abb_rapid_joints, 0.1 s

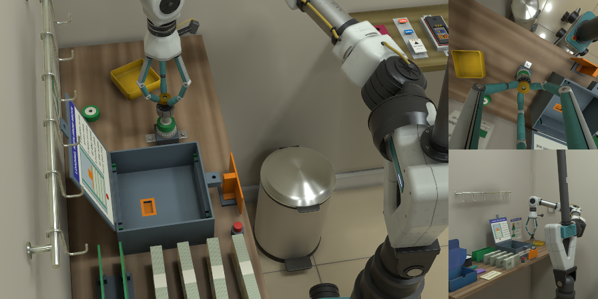R joints 116 60 -92 91 -81 103 118, 546 -314 141, 1 0 -100, -8 100 0, 22, tips 0 -18 198, 12 14 198, -16 2 198. Torso joints 251. Base. Camera 495 790 1276, -5 -64 -77, -100 4 4
MoveAbsJ [116.2,60.4,-92.4,91.5,-80.7,103.3,117.5], vmax, fine, tool0;
g_MoveTo 22.5;
Set_thumb [0.0,-17.6,197.9];
Set_index [12.0,14.5,198.4];
Set_middle [-16.4,1.8,197.8];
Set_torso [251.2];
Set_base [0.0,0.0,0.0];

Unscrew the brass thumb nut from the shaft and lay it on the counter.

MoveAbsJ [116.3,60.6,-92.3,91.8,-80.5,103.5,117.6], vmax, fine, tool0;
g_MoveTo 7.8;
Set_thumb [0.0,-3.0,193.2];
Set_index [0.8,-15.6,188.2];
Set_middle [9.3,6.9,189.7];
Set_base [-0.1,-0.1,0.0];
